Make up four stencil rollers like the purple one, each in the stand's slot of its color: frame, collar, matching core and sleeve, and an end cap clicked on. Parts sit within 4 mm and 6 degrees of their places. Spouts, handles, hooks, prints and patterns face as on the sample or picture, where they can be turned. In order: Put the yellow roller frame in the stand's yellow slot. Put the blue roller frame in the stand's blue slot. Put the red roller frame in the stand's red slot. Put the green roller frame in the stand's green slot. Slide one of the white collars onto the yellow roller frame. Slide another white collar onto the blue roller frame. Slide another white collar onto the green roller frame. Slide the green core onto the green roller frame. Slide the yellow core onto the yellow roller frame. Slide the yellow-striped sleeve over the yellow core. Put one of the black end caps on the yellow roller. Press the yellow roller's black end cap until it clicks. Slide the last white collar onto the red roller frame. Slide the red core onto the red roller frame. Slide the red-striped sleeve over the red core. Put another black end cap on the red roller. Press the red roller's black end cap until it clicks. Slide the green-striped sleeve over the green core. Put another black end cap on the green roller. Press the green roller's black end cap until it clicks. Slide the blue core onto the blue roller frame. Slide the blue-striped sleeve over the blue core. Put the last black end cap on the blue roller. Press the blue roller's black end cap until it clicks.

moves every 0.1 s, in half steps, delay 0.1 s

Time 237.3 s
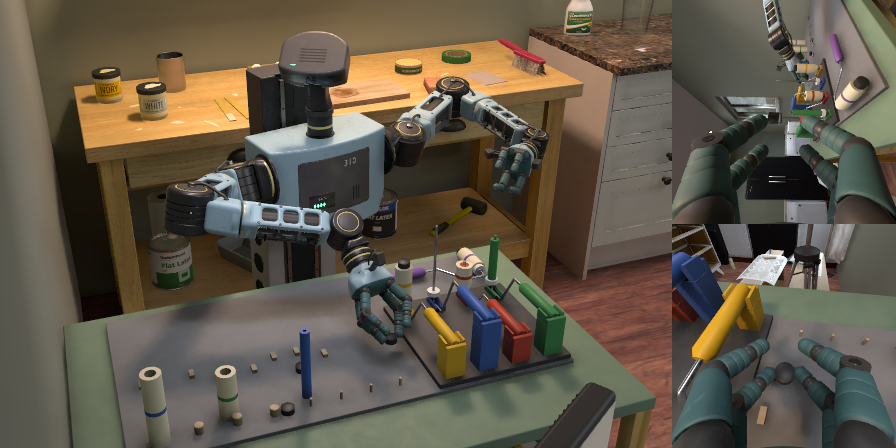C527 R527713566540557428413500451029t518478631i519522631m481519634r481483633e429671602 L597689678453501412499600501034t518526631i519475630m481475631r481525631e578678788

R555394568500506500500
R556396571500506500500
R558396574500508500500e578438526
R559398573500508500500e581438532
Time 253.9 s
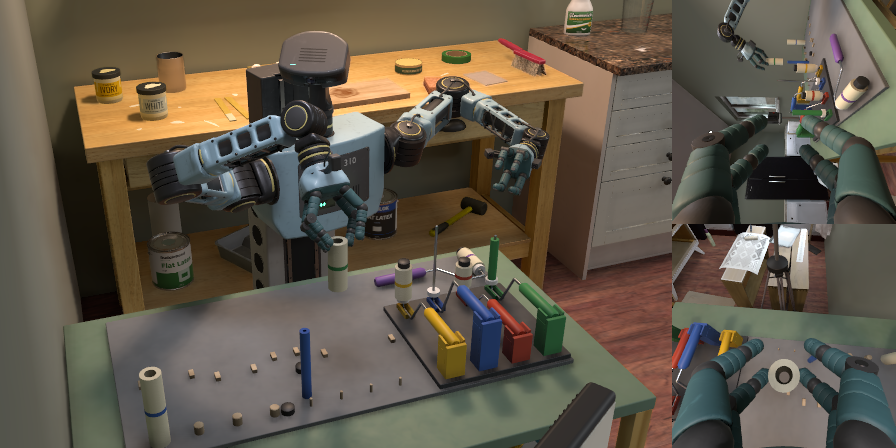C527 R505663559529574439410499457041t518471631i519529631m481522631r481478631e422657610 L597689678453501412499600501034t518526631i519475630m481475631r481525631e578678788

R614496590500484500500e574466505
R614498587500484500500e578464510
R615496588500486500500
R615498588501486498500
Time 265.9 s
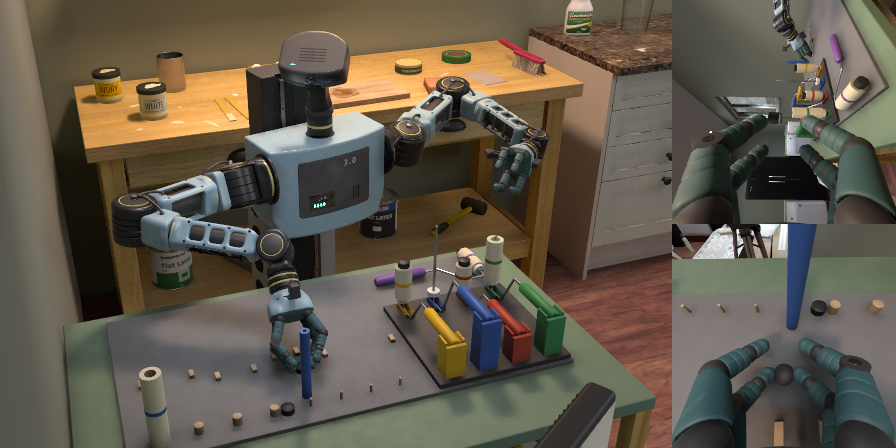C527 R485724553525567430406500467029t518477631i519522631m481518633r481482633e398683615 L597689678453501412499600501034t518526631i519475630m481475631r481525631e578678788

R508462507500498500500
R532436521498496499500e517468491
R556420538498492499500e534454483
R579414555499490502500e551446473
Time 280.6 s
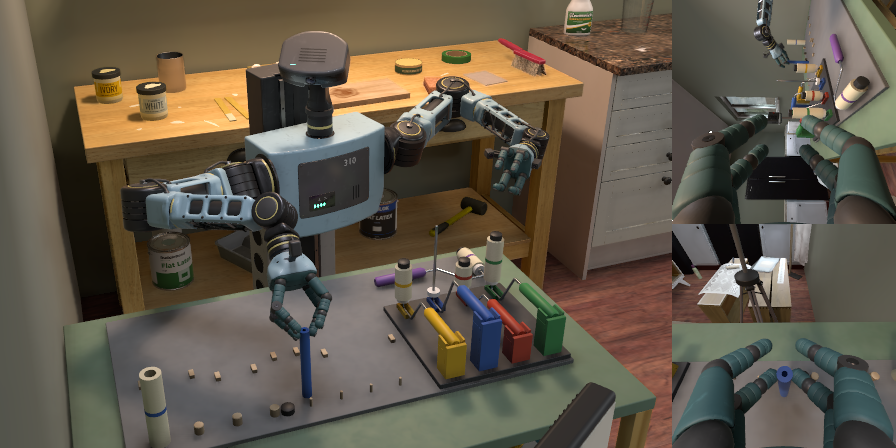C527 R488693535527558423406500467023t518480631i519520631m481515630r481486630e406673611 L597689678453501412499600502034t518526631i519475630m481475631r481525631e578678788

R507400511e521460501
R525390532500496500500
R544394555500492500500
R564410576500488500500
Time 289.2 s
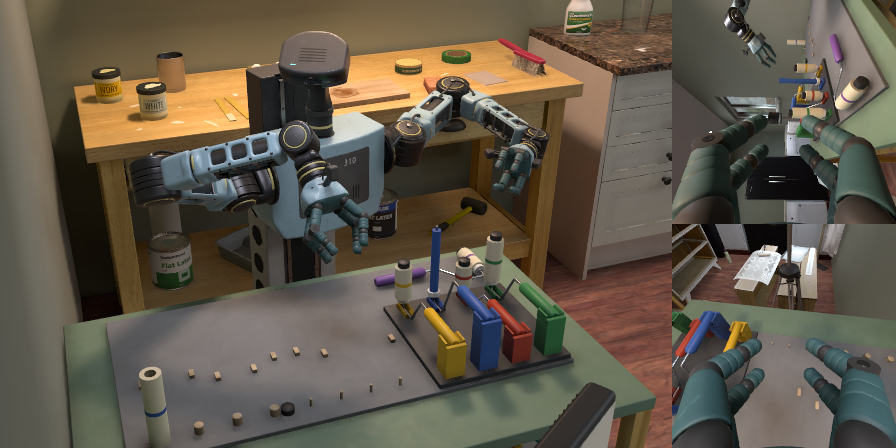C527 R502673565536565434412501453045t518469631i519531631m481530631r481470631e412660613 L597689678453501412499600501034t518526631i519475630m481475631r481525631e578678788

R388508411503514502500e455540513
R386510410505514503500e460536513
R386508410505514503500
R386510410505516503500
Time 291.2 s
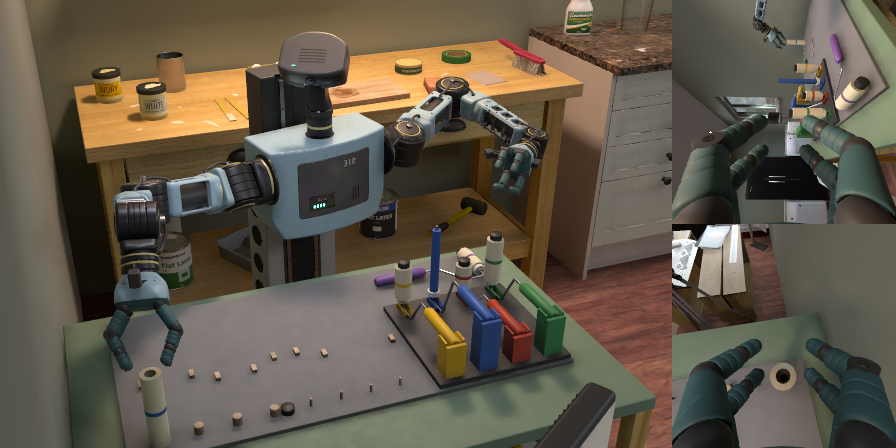C527 R427687505512575434401500483045t518469631i519531631m481530631r481470631e406672612 L597689678453501412499600502034t518526631i519475630m481475631r481525631e578678788

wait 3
R503498502
hold
hold
R501498503
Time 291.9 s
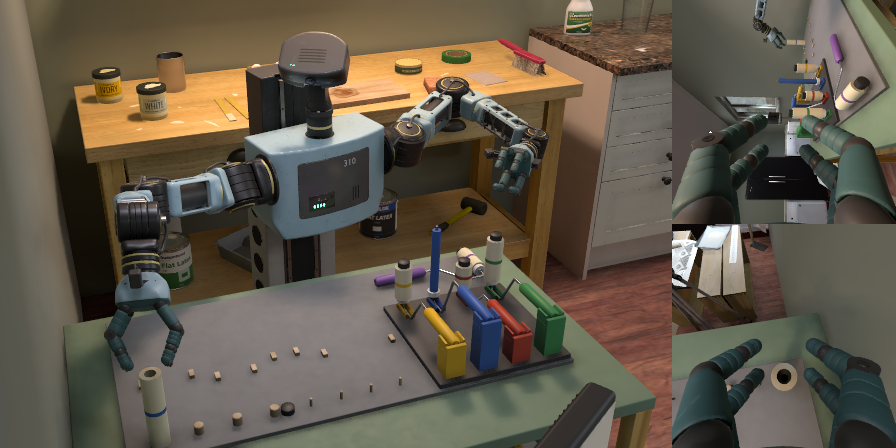C527 R428687505512574434401500483045t518469631i519531631m481530631r481470631e406672612 L597689678453501412499600502034t518526631i519475630m481475631r481525631e578678788

hold
hold
R498512503500502500500
R498526503
R498536503
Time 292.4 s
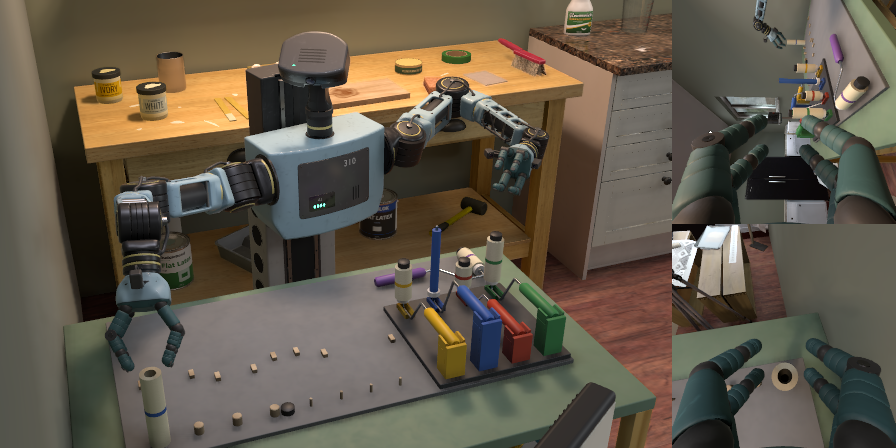C527 R428688505511574434401500483045t518469631i519531631m481530631r481470631e406672612 L597689678453501412499600502034t518526631i519475630m481475631r481525631e578678788

R498536503
R498524503
hold
hold
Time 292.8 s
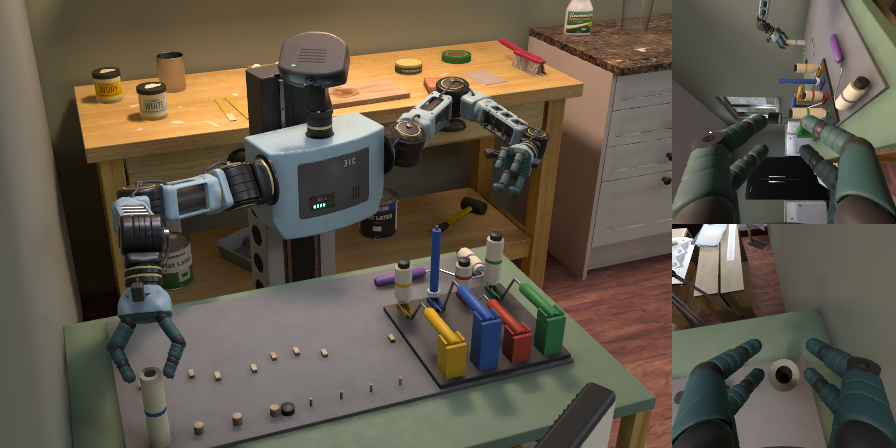C527 R428693506511574434401500484045t518469631i519531631m481530631r481470631e403675613 L597689678453501412499600502034t518526631i519475630m481475631r481525631e578678788

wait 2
Rt500502500i500498500m500489501r500511501
Rm500482496r500518496
Rm500482495r500518495
Rm500482494r500518494
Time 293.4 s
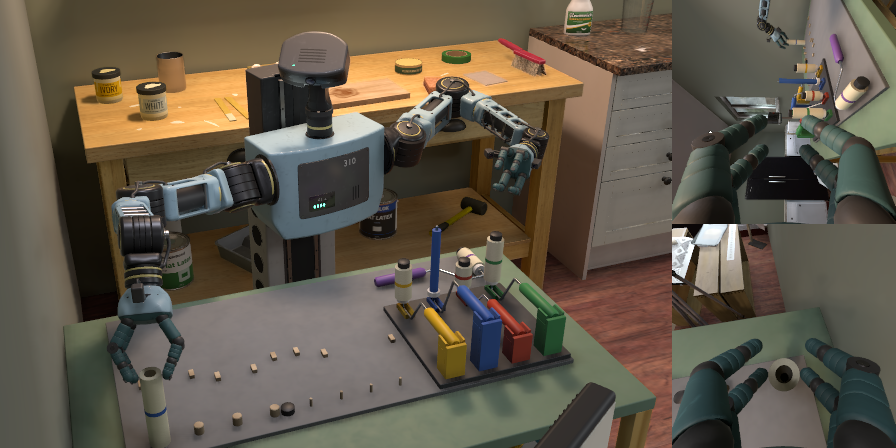C527 R428694506511575434401500484043t518471631i519530631m481523632r481477631e403675613 L597689678453501412499600502034t518526631i519475630m481475631r481525631e578678788

Rm500482494r500518494
hold
hold
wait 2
R499480502
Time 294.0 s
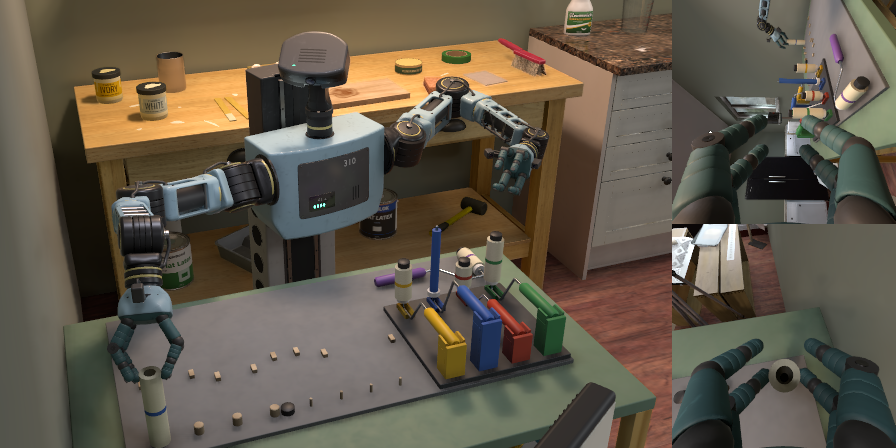C527 R428694506511574434401500484042t518471631i519529631m481523631r481478630e403675613 L597689678453501412499600502034t518526631i519475630m481475631r481525631e578678788

R501458503
R504422505
R512396512
R535390531499496502500
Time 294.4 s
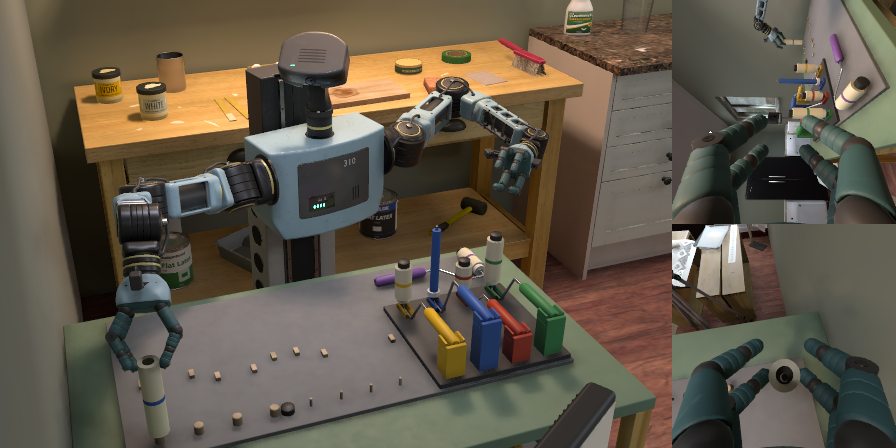C527 R428686506511575434401500484042t518471631i519529631m481523631r481478630e405673612 L597689678453501412499600502034t518526631i519475630m481475631r481525631e578678788

R560400552497494501500
R582424570497490501500e489476514
R596444581500488500500e485482517
R605458586500486500500
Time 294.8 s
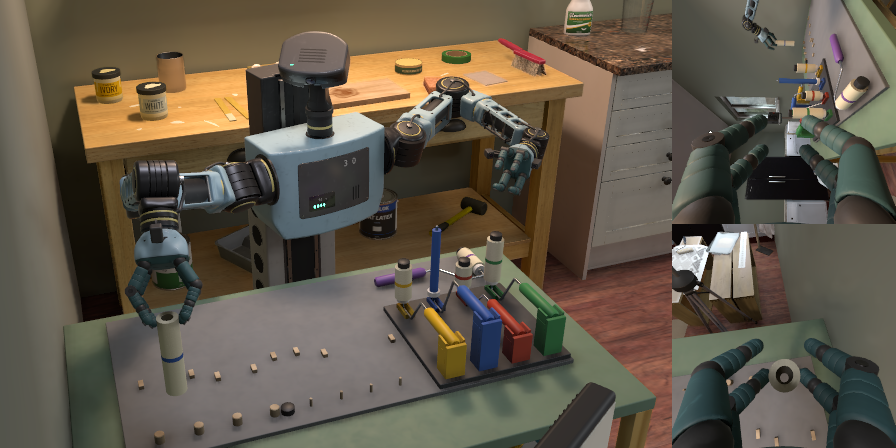C527 R438670514513574434402500480042t518471631i519529631m481523631r481478630e407667613 L597689678453501412499600501034t518526631i519475630m481475631r481525631e578678788

R608466588500486500500
R609468591501486498500
R609470591503486499500
R609470591503486499500
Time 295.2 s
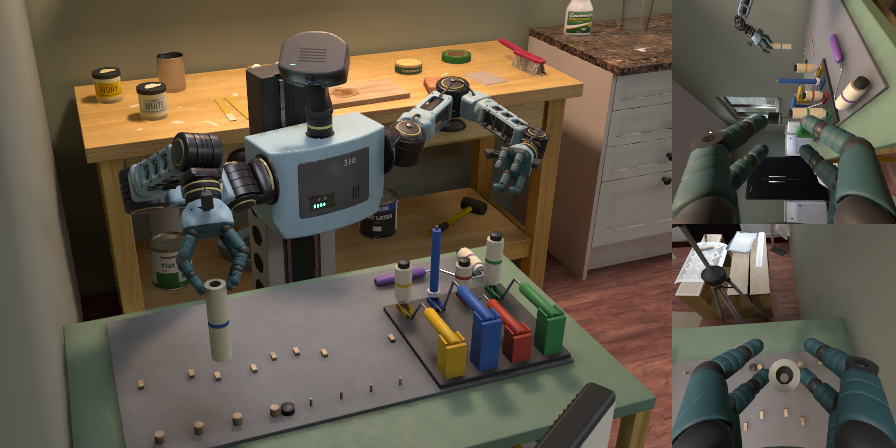C527 R456665528518574435404499473042t518471631i519529631m481523631r481478630e405665615 L597689678453501412499600502034t518526631i519475630m481475631r481525631e578678788

R609470591502486501500e520470502
R610470592500486500500
R609470591501486498500
R609470591501486498500
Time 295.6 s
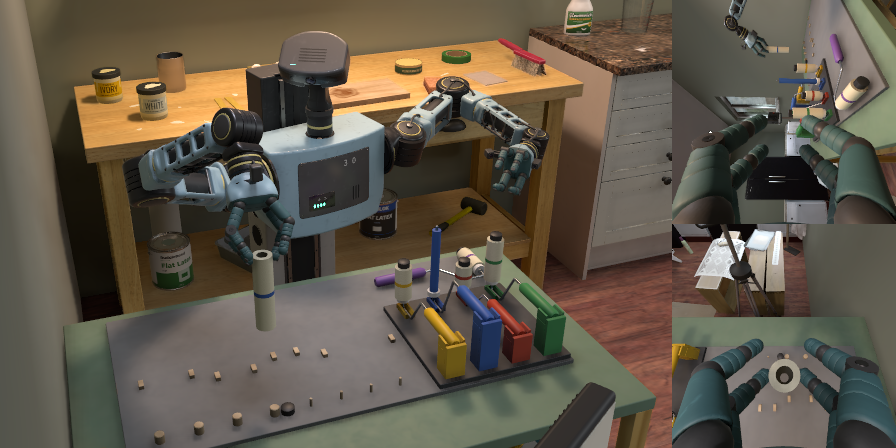C527 R474659543522574436406499466042t518471631i519529631m481523631r481478630e408661615 L597689678453501412499600502034t518526631i519475630m481475631r481525631e578678788

R609470591503484499500
R609470591503484499500
R610470589500486500500e554454504
R610470589500486500500e559452507
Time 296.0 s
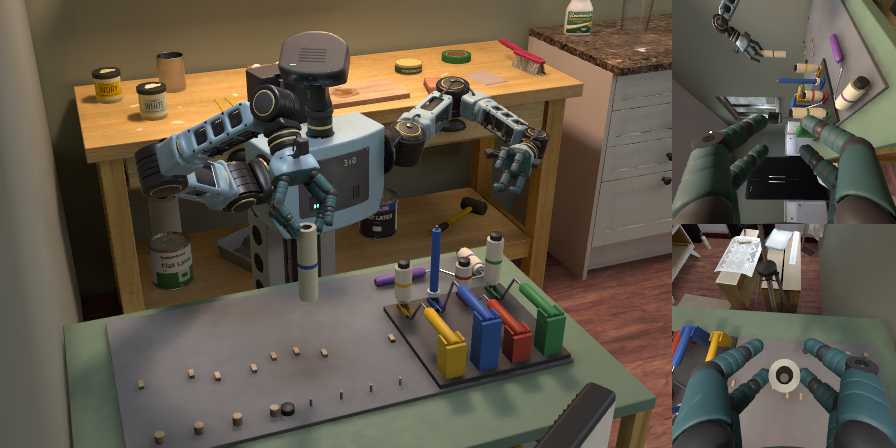C527 R492654557528574439409499458042t518471631i519529631m481523631r481478630e415655614 L597689678453501412499600502034t518526631i519475630m481475631r481525631e578678788

R607470590500486500500e564452510
R607470590501486498500e568456511
R607470590501486498500e573458514
R605470589501486498500e579460517
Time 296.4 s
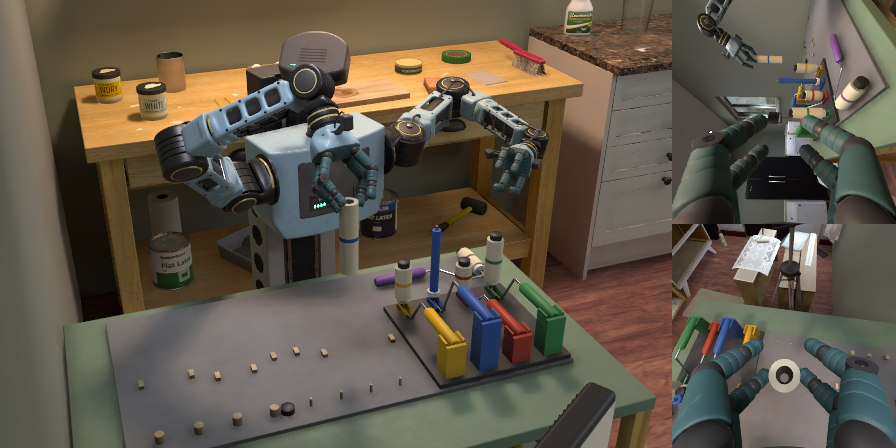C527 R510649572532574441412499452042t518471631i519529631m481523631r481478630e425647616 L597689678453501412499600501034t518526631i519475630m481475631r481525631e578678788

R605470589500486500500e583460522
R605468589500486500500
R605468589500486500500
R605470589501486498500
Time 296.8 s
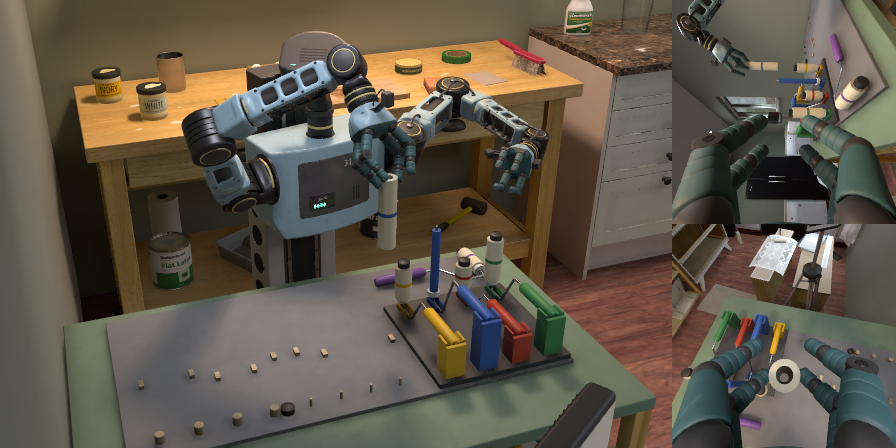C527 R528644586536574443416499445042t518471631i519529631m481523631r481478630e439640619 L597689678453501412499600501034t518526631i519475630m481475631r481525631e578678788

R603474585499486497500
R597484579499486497500
R585498572499488497500
R561516553
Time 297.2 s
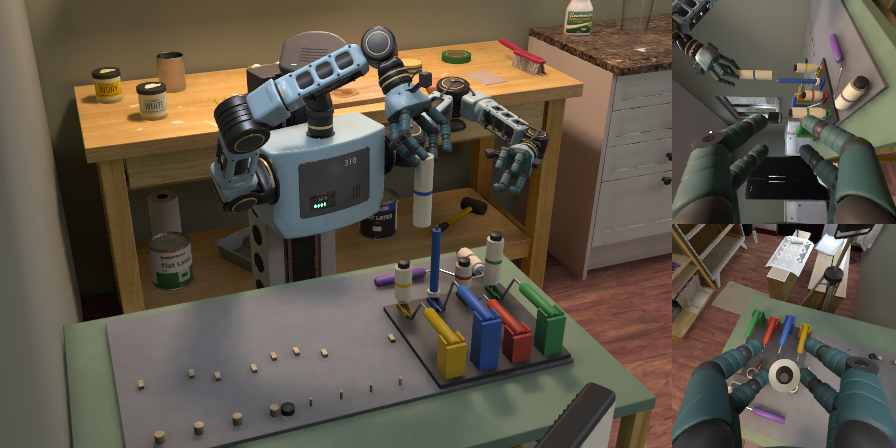C527 R546641600540574446421499439042t518471631i519529631m481523631r481478630e454636625 L597690678453501412499600501034t518526631i519475630m481475631r481525631e578678788

R534528532500494500500
R512524514
hold
R497504501
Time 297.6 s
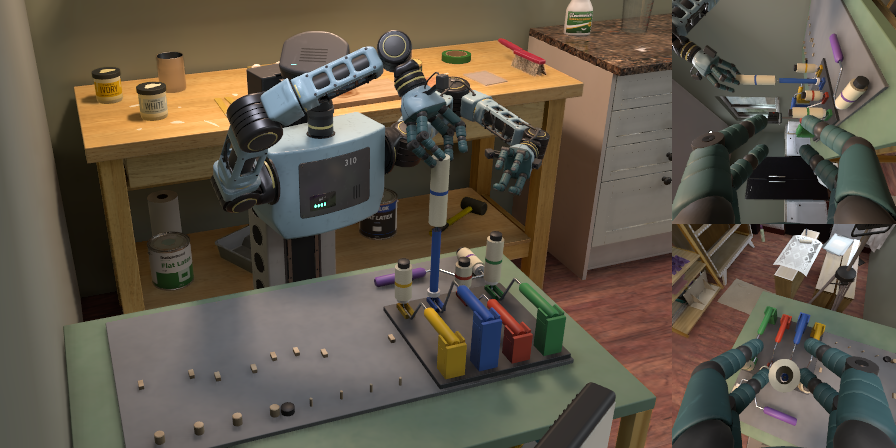C527 R552644606542574448423499437042t518471631i519529631m481523631r481478630e460636627 L597689678453501412499600502034t518526631i519475630m481475631r481525631e578678788

hold
R497500501
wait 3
R494500499
hold
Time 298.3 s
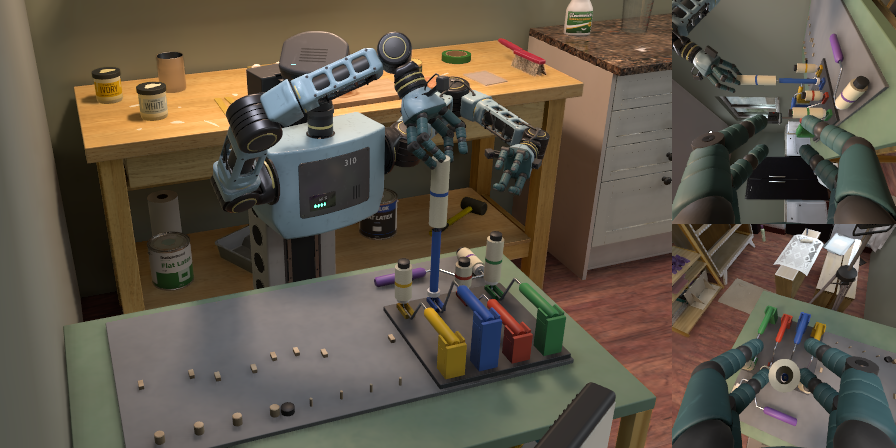C527 R552645606542574448423499436042t518471631i519529631m481523631r481478630e460636627 L597689678453501412499600501034t518526631i519475630m481475631r481525631e578678788

hold
hold
hold
R495504501499500497500
R494510499
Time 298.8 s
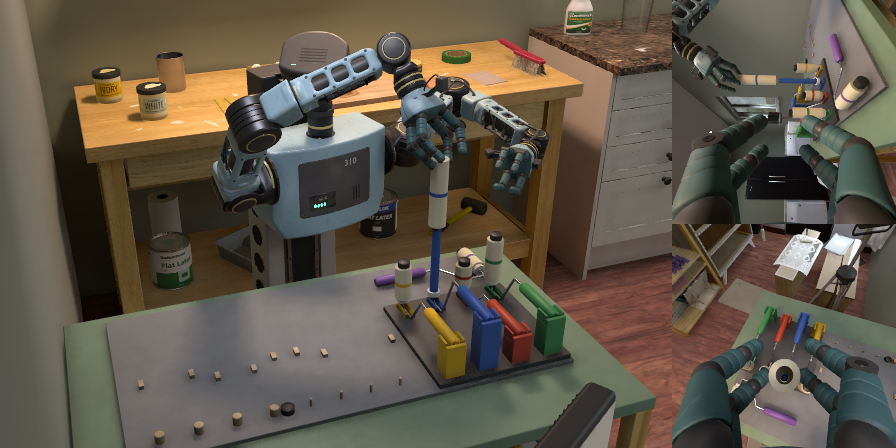C527 R552645605542574448423499436042t518471631i519529631m481523631r481478630e460636627 L597689678453501412499600501034t518526631i519475630m481475631r481525631e578678788

R494516499
R494520499
R497520501
R497520501
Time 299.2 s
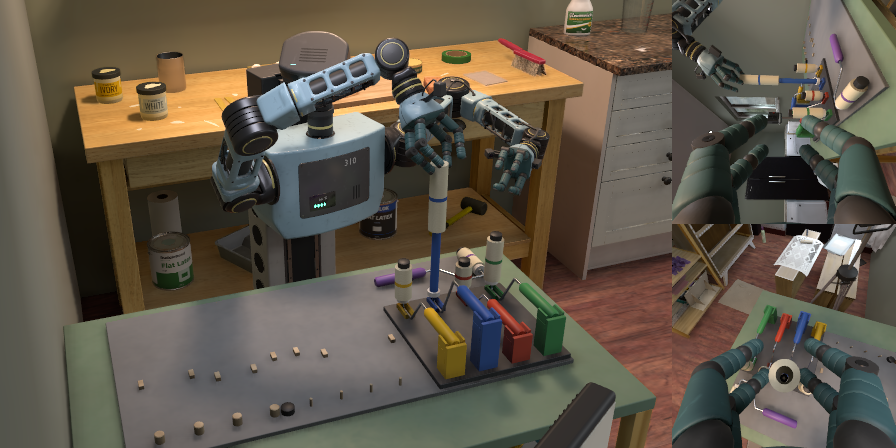C527 R551648605543574448423500436042t518471631i519529631m481523631r481478630e458637625 L597689678453501412499600501034t518526631i519475630m481475631r481525631e578678788

R497518501
R497518501
R498516499502500501500e496500500
hold
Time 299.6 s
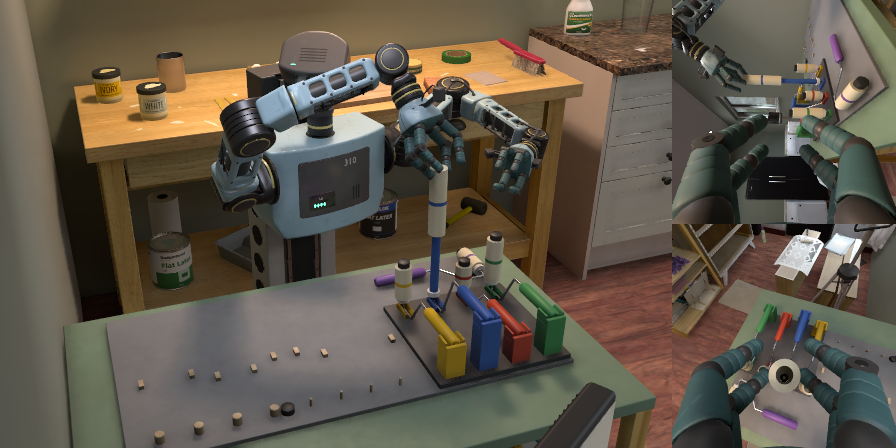C527 R551650605543574448423500436042t518471631i519529631m481522631r481478630e457638624 L597689678453501412499600501034t518526631i519475630m481475631r481525631e578678788

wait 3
R497502501m500491498r500509498
R497500501m500501500r500501500
Rt500498500i500502500m500502500r500498500
R497500501499500497500t500495500i500505500m500504500r500496500
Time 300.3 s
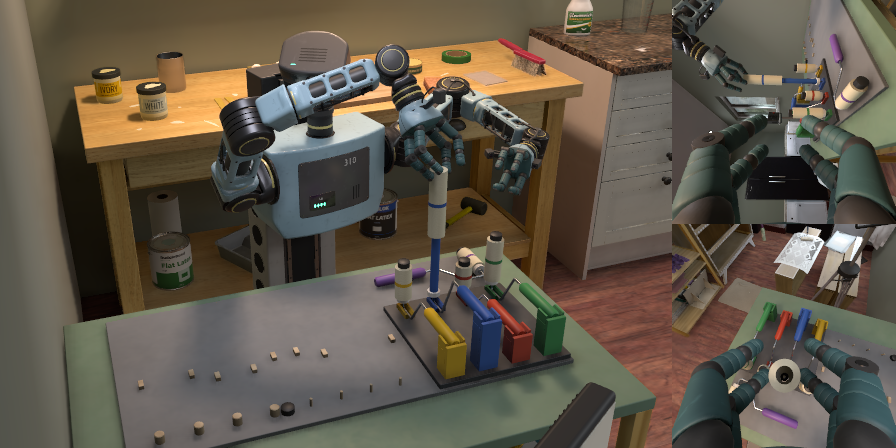C527 R551651605543574448423500437042t518471631i519529631m481523631r481478630e457637624 L597690678453501412499600501034t518526631i519475630m481475631r481525631e578678788

R496502502492502493500t500497500i500503500
R492506505486506489500
R491510507476510486500m500505500r500495500
R492514509471512482500r500495500
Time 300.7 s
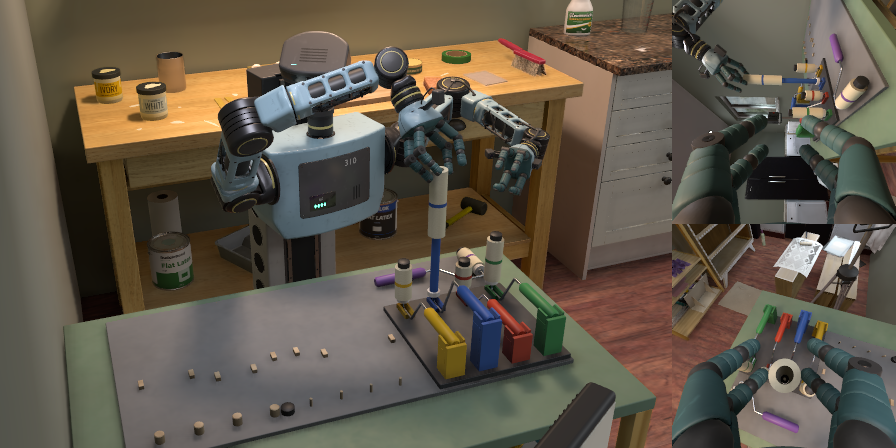C527 R551651605544571445422500437048t518468631i519532631m481527631r481474631e455637624 L597690678453501412499600502034t518526631i519475630m481475631r481525631e578678788

R492516509466514479500r500495500
R492518509464514478500
R492518509464514478500
R494518510464514478500m500501500
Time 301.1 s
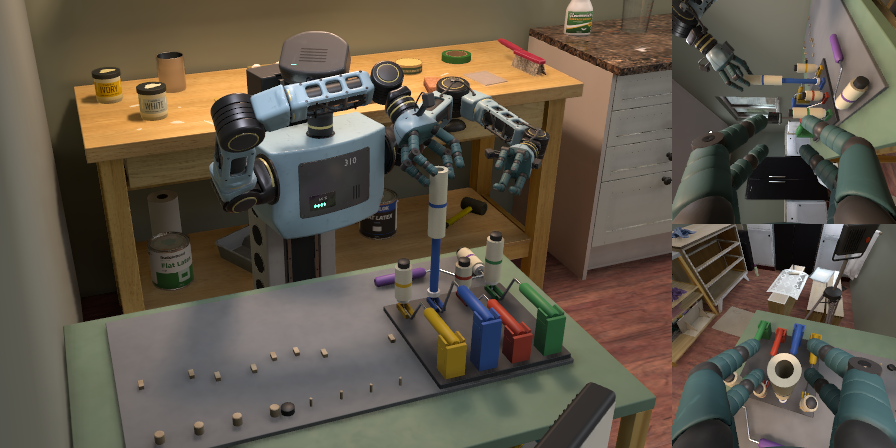C527 R551654606546555430417498444048t518468631i519532631m481531631r481469631e452635626 L597689678453501412499600501034t518526631i519475630m481475631r481525631e578678788

R494518510465514477500
R492518509467514478500
R492518509467514478500
R492518509466514479500
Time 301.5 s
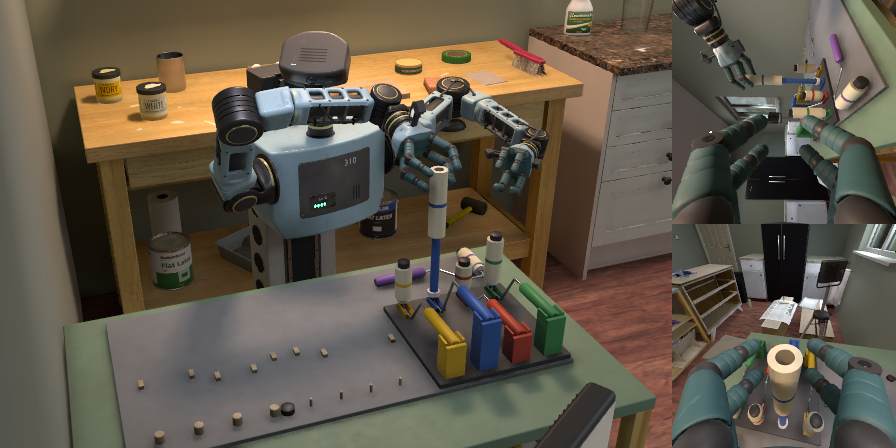C527 R550656607546533418413498451048t518468631i519532631m481531631r481469631e452633629 L597689678453501412499600501034t518526631i519475630m481475631r481525631e578678788

R493516508469512481500e527488528
R494512506476508486500
R495506504485506491500
hold
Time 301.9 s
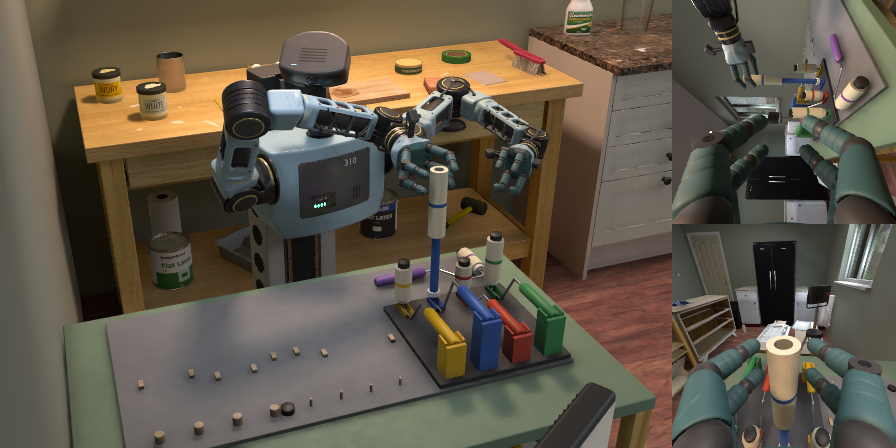C527 R549659608542513410410500457048t518468631i519532631m481531631r481469631e456631633 L597690678453501412499600501034t518526631i519475630m481475631r481525631e578678788

hold
R497500501500500500500
hold
hold
Rt500512500i500488500m500489500r500511501
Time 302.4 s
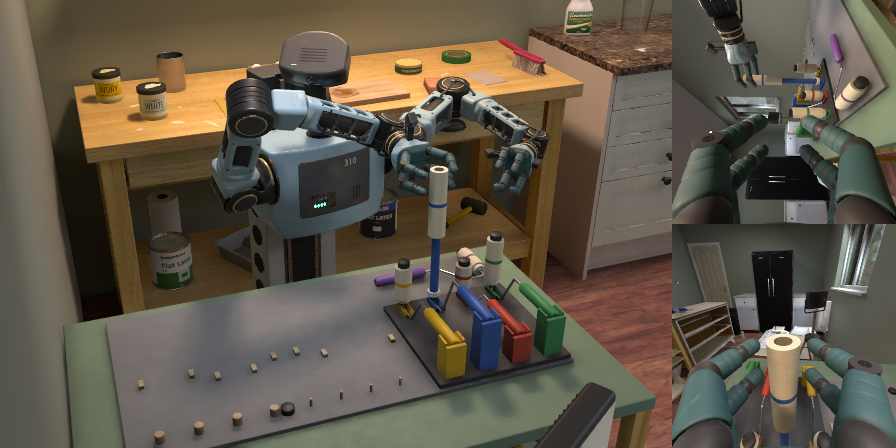C527 R549659609541510409409500458048t518468631i519532631m481531631r481469631e457631634 L597689678453501412499600501034t518526631i519475630m481475631r481525631e578678788

R496500502502500501500t500509498i500487498m500488498r500512498
Rt500504500i500496500m500497500r500503500
Rt500505500i500495500m500496500r500505500
Rt500512497i500484495m500484495r500517495
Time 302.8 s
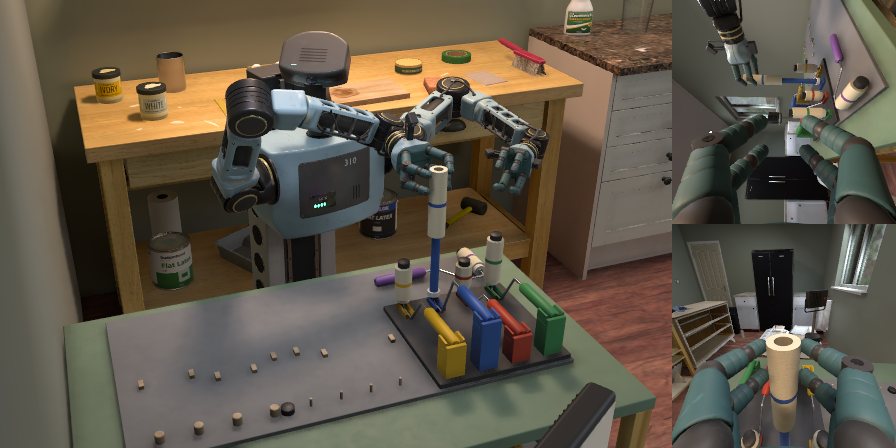C527 R549659609541511410409500458032t518475631i519524631m481524630r481476630e457631634 L597689678453501412499600501034t518526631i519475630m481475631r481525631e578678788

Rt500524490i500465483m500466484r500534484
R500500500505500503500t500530485i500456473m500457474r500542474
R501502498510500503500t500526488i500460477m500461478r500538478
R501508498510500503500t500523489i500462479m500463479r500536480
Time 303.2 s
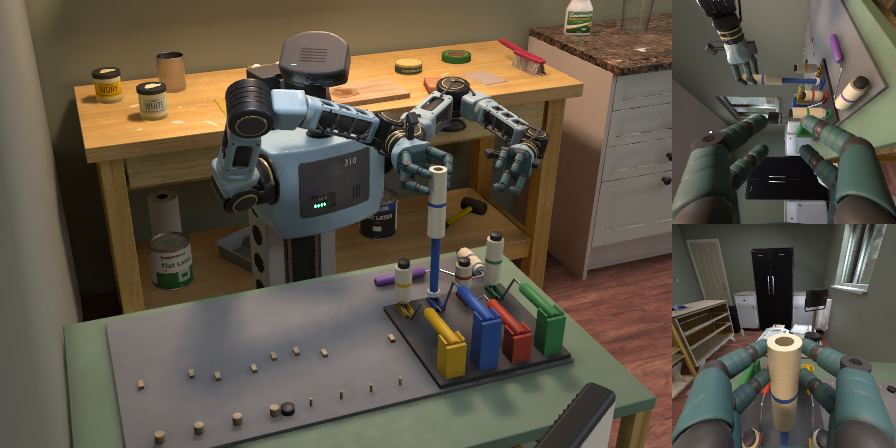C527 R549659609541512410409500458026t518479630i519522631m481522630r481479630e457631634 L597689678453501412499600501034t518526631i519475630m481475631r481525631e578678788

R499516497t500522490i500464480m500464481r500534482
R499522497i500465481m500465482
R499524497t500522491i500464481r500533483
R499520497i500464480m500464481r500534482
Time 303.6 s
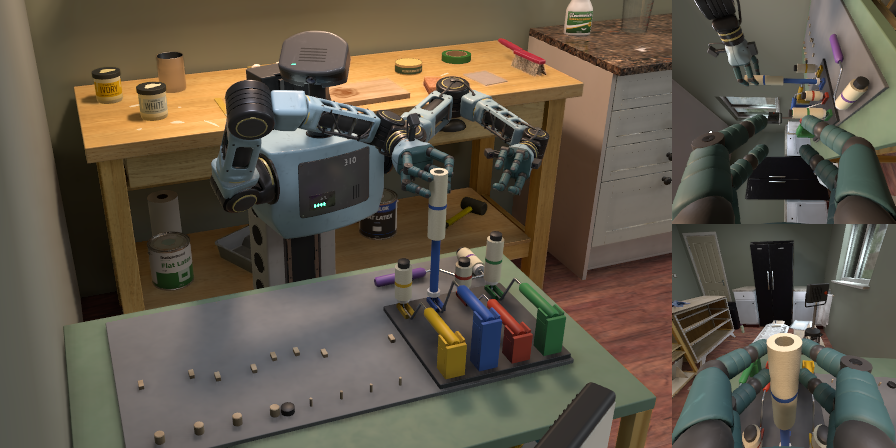C527 R550661608541515410409500458026t519479630i519522630m481522630r481479630e458631633 L597689678453501412499600501034t518526631i519475630m481475631r481525631e578678788

Ri500463480
hold
R498506499502500501500
hold
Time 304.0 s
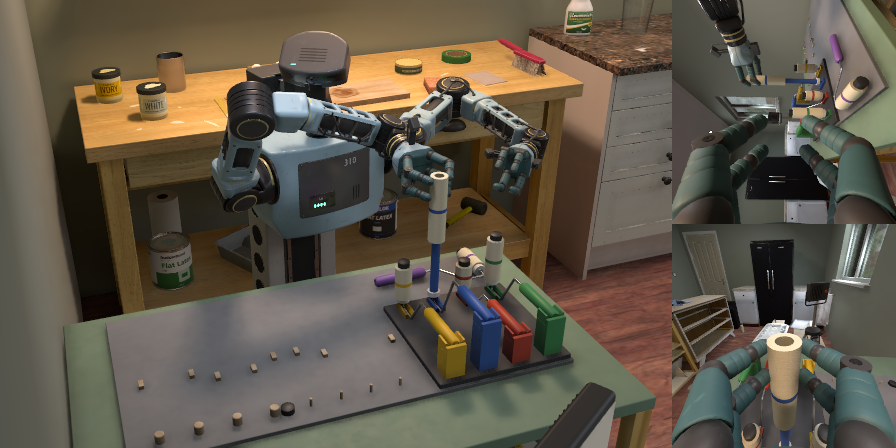C527 R550662608541515410409500458026t519479630i519522630m481522630r481479630e458632632 L597689678453501412499600501034t518526631i519475630m481475631r481525631e578678788

hold
R498520499
R499536497501500503500
R499556497
R498568499
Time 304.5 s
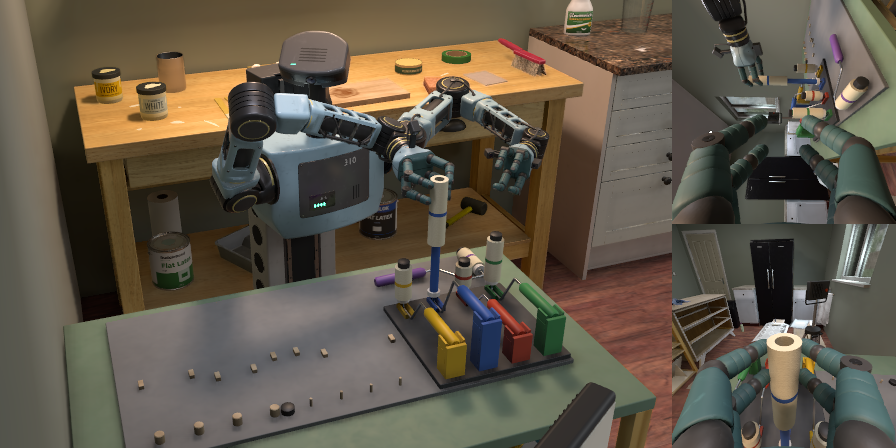C527 R550665608541515410409500458026t519479630i519522630m481522630r481479630e459632632 L597689678453501412499600501034t518526631i519475630m481475631r481525631e578678788

R498576499
R497578501
R497580501
R497580501e534516497
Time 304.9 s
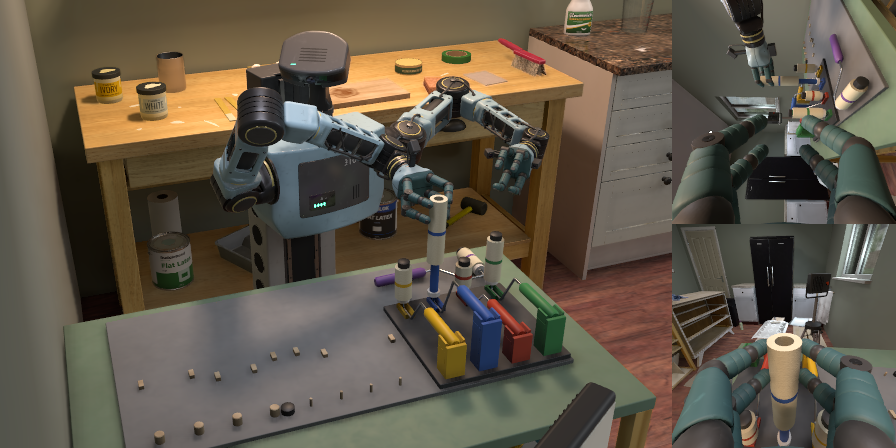C527 R550676608541515410409499459026t519479630i519522630m481522630r481479630e463634631 L597689678453501412499600501034t518526631i519475630m481475631r481525631e578678788

R497580501
R497574501
R496562500
R498548499
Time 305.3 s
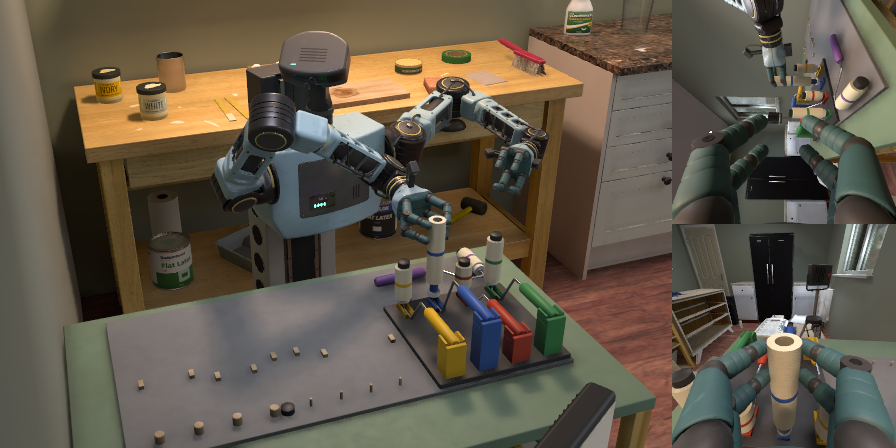C527 R550687608541515410409499459026t519479630i519522630m481522630r481479630e468637630 L597689678453501412499600501034t518526631i519475630m481475631r481525631e578678788

R497536498
R497528501
hold
hold
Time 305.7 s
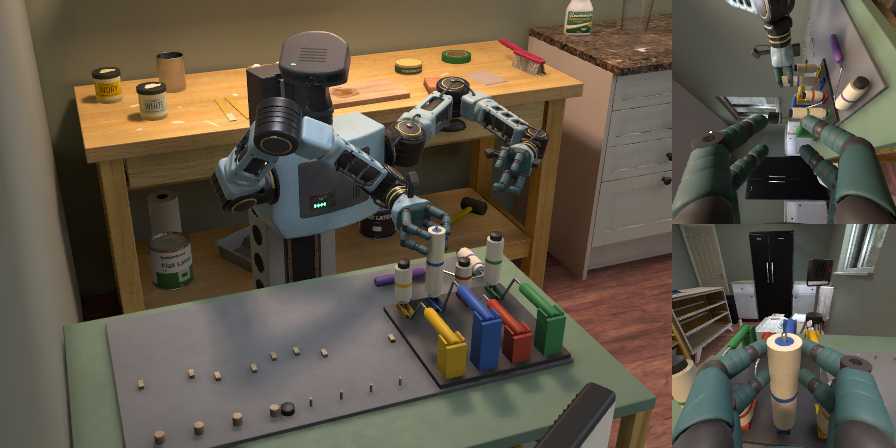C527 R550692608541515410409499459026t519479630i519522630m481522630r481479630e471639630 L597689678453501412499600501034t518526631i519475630m481475631r481525631e578678788

R498508499
R498504499
R498502499
hold
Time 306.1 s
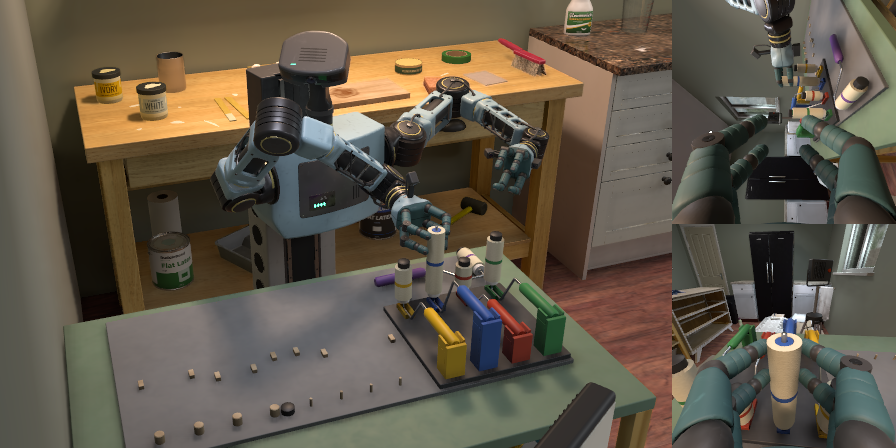C527 R550692608541515410409499459026t519479630i519522630m481522630r481479630e471639630 L597689678453501412499600501034t518526631i519475630m481475631r481525631e578678788

hold
hold
R497500501500500500500
hold
hold
R497500501
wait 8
Rt500517494i500470486m500470486r500529487
Rt500507498i500488496m500488496r500512496
Rt500499500i500501500m500501500r500499500
Rt500497500i500503500m500503500r500497500
Rt500496500i500505500m500505500r500496500
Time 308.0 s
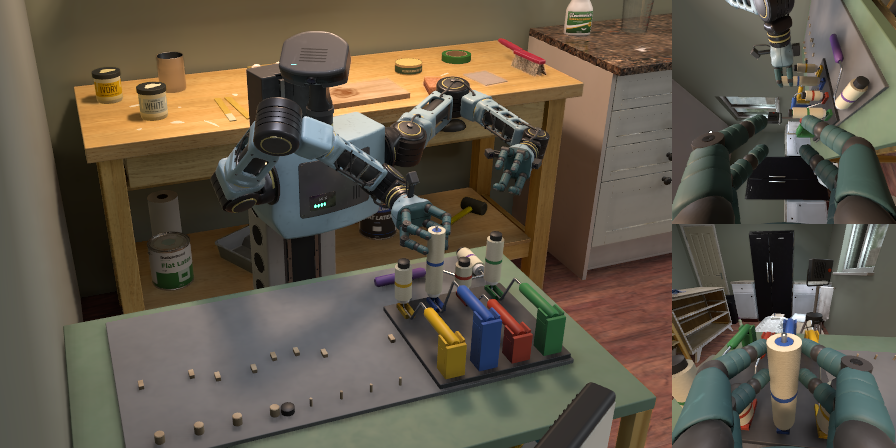C527 R550692608541515410409499459029t519478630i519523631m481523630r481478630e471639630 L597689678453501412499600501034t518526631i519475630m481475631r481525631e578678788

Rt500493500i500507500m500507500r500493500
R497498501r500493500
Rt500496501
Rt500498501
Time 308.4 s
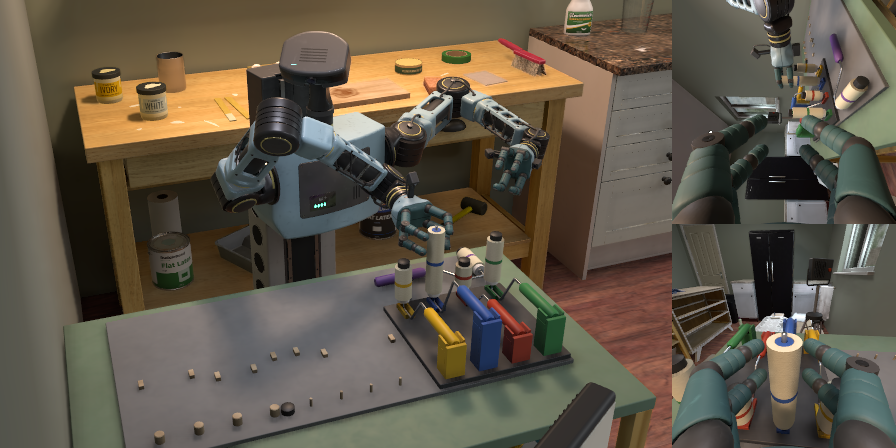C527 R550692608541516410409499459041t519471630i519529631m481529630r481472631e471639630 L597689678453501412499600501034t518526631i519475630m481475631r481525631e578678788

Rm500501501
hold
R497494501
R497488501r500500501
R497474501
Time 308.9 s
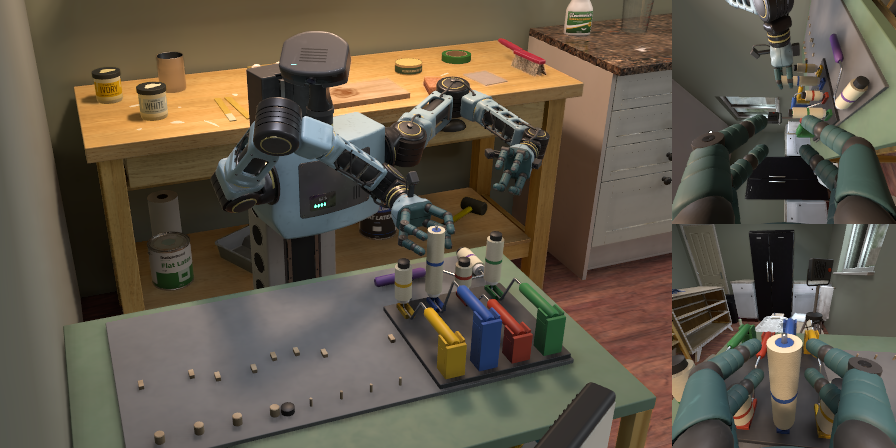C527 R550691608541516410409499459045t519469631i519531631m481531631r481469630e471639630 L597689678453501412499600501034t518526631i519475630m481475631r481525631e578678788

R498458499
R497430498
R495404497502498501500
R483394483503494502500
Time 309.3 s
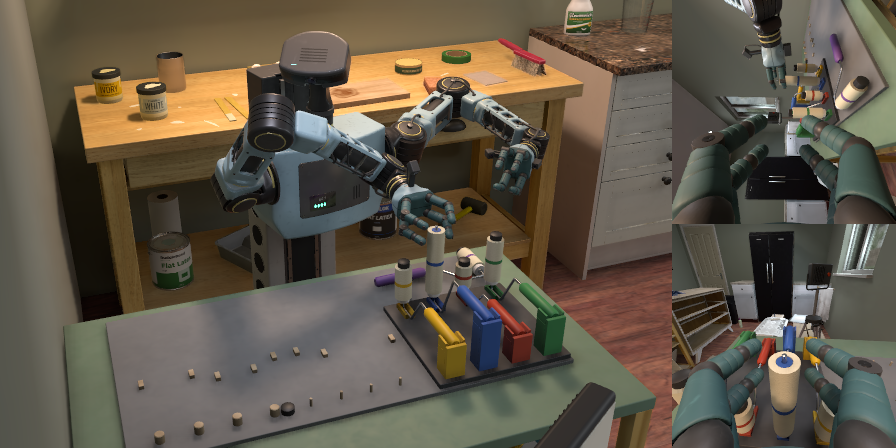C527 R550684608541516410409499459045t519469631i519531631m481531631r481469631e468637630 L597690678453501412499600501034t518526631i519475630m481475631r481525631e578678788

R466404463506488506500
R443444435508482510500
R427486416510476511500e358522450
R416522403511472513500e350544447
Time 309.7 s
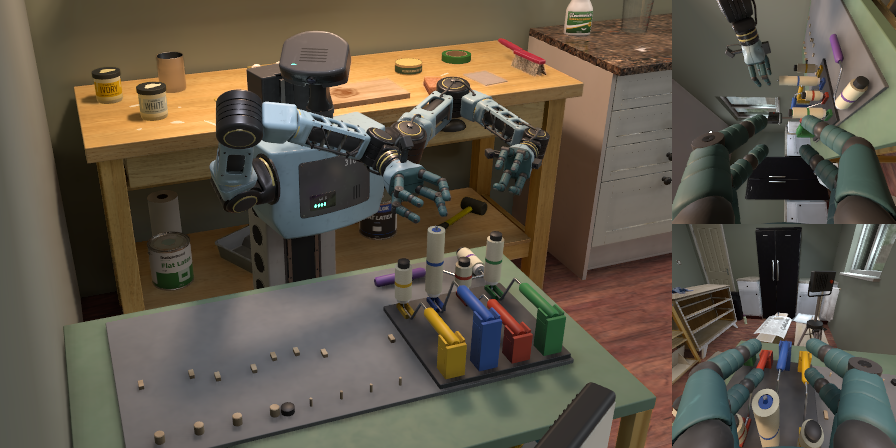C527 R544670601546521414412497452045t519469631i519531631m481531631r481469631e453634627 L597689678453501412499600501034t518526631i519475630m481475631r481525631e578678788

R413540401512472514500e349564449
R413550404514470515500e353594446
R414552402514470515500e358610457
R414556402514472515500e370622468
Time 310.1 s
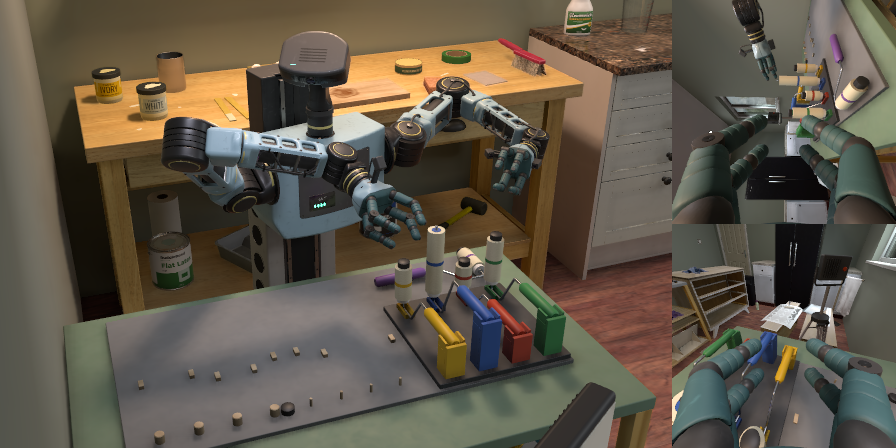C527 R531677585558531424422494438045t519469631i519531631m481531631r481469631e428644618 L597689678453501412499600501034t518526631i519475630m481475631r481525631e578678788

R415554400512472514500e385622485
R415554400512472514500e403614498
R415554400512472514500
R415554400512472514500
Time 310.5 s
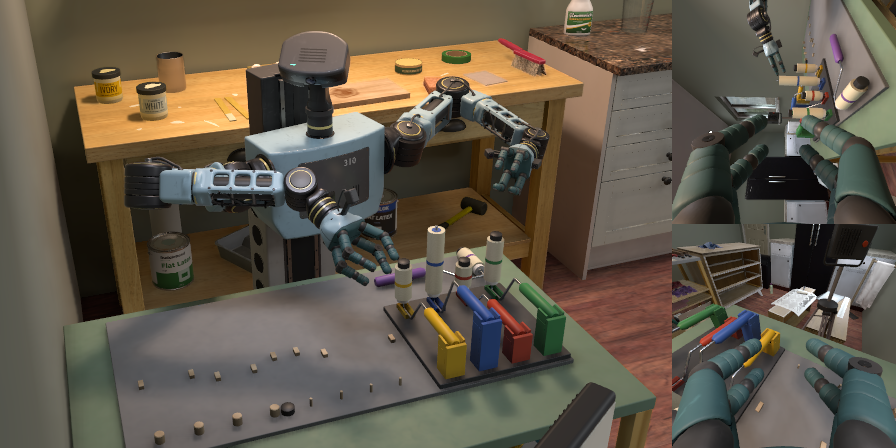C527 R518686569566542438434493425045t519469631i519531631m481531631r481469631e408663614 L597689678453501412499600501034t518526631i519475630m481475631r481525631e578678788

R415554400512470514500e455564513
R415554400512470514500
R415554400514470515500
R417554401514472515500
